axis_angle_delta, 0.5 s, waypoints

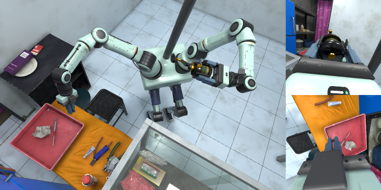R 153 -656 208, 39 -9 -92, 60 -73 32, 9. L 235 -28 511, -42 -88 21, -90 44 4, 76. Camera 632 -415 1158, -45 15 -88, 24 97 4

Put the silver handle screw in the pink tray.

right position: 0.7 -9.4 -13.4; rotation: -0.10 0.56 -0.82 25.2; gripper: 0.0
left position: 0.0 0.0 0.1; rotation: -0.81 0.57 -0.12 0.3; gripper: 3.7
